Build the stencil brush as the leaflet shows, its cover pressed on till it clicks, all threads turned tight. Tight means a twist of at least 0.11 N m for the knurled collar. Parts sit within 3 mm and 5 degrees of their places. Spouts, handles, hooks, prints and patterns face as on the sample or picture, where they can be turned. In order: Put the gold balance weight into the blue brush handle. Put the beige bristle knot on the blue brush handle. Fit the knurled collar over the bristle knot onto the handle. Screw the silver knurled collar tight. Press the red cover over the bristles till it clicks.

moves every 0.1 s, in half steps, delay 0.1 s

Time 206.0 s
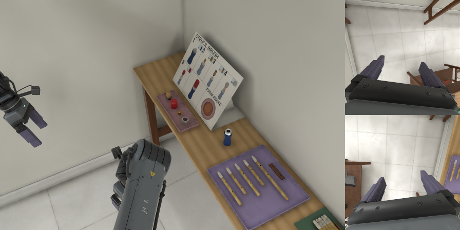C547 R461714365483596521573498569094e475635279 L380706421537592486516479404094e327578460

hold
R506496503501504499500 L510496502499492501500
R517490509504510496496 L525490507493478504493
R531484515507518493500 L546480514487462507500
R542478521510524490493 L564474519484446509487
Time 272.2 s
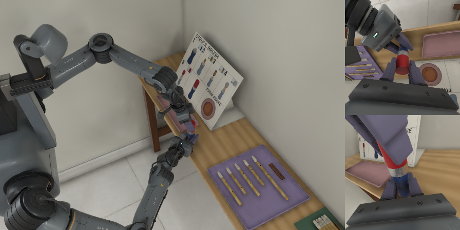C547 R512785481552527581584500446031e457757350 L509766477532595503490500600035e425682509

hold
L496526499
L496520499
L496512499
L497504500
L497498500e502490494
L497496500
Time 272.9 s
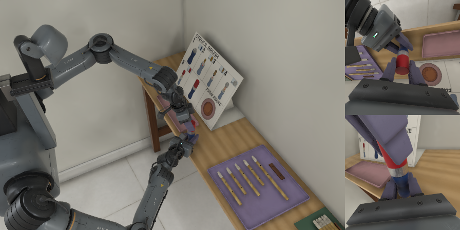C547 R512785481552527582584500446031e457757350 L509766477532595503490500600035e425682509

L498494499
hold
hold
hold
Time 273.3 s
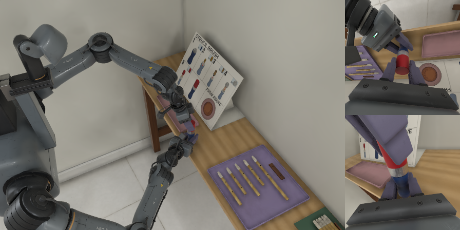C547 R511784481551526582584501447031e457757350 L509765476532595503490500600035e425681509

L497500500
R500504500500500497527 L497502500499500502523
hold
L500500500
L500500500
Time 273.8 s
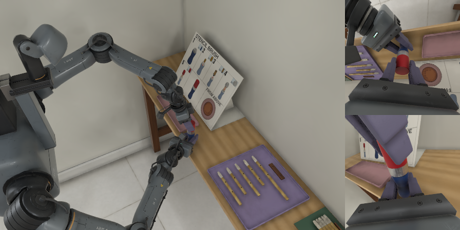C547 R511785481551526582585500447031e457757350 L509766476532595503490500600035e425681509

hold
hold
hold
hold
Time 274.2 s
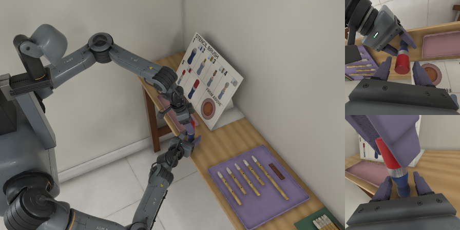C547 R511785481552526582584500447058e457757350 L509766476531595503490500600058e425681509

R500498497 L500498500
R491496486 L500484500
R483492471 L497466500
R471486451 L493448499
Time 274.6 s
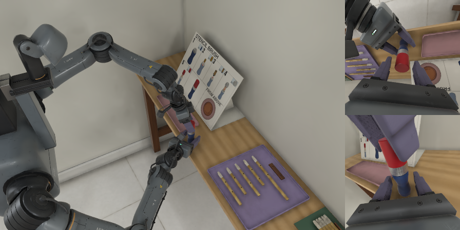C547 R509784478552526582584500447058e457757346 L509762477531595503490500600058e424680509

R462480437 L489434498
R459480435 L487430497
R462482440 L484436497e486460501
R472486457 L487452499
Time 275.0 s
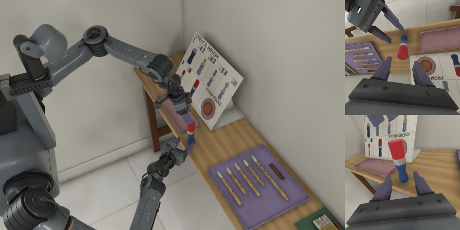C547 R501780464552526582584500446058e455757331 L506748476531595503490500600058e421672510

R483490474 L492468501
R494496489 L496486502
R497500497
L500500500
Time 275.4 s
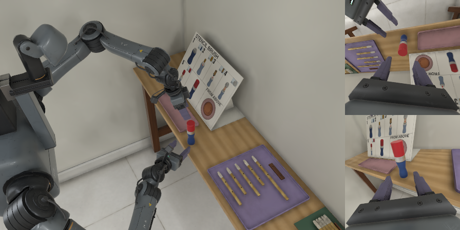C547 R498778460552526582584500447058e454757327 L505743476531595503490500600058e420669510

R500500500
hold
hold
hold
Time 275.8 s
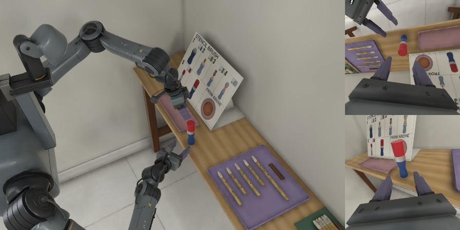C547 R498778460552526582584500447058e454757327 L504743476531595503490500600058e420669510

hold
hold
hold
hold
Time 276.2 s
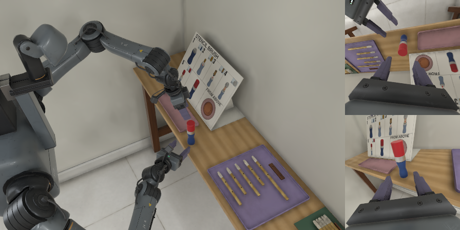C547 R498778460552526582584500447058e455757327 L504743476531595503490500600058e420669510

done
